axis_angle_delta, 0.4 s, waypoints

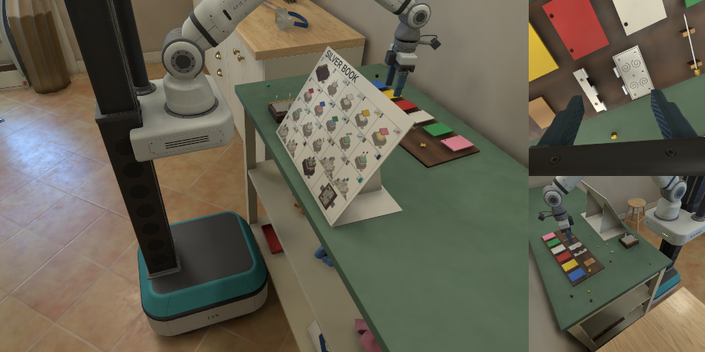R 686 -126 960, -6 -1 -100, -25 -97 2, 69. Base. Camera -38 -1033 1506, 23 73 -64, 95 -31 -1

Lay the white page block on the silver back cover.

position: 6.4 -5.2 -5.4; rotation: 0.04 0.14 0.99 18.6
